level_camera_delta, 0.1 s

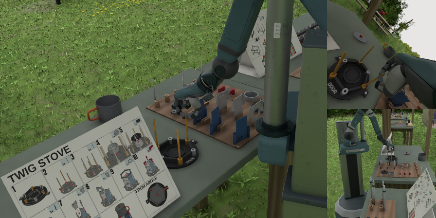R 9 634 1069, -9 99 6, -84 -11 53, 0, tips 18 37 107, 19 52 108, 6 45 63. Base. Camera 737, -5 49 87, 100 10 0

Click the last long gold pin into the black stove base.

R500506500500500500500t502517489i503485489m500500500 B500500500
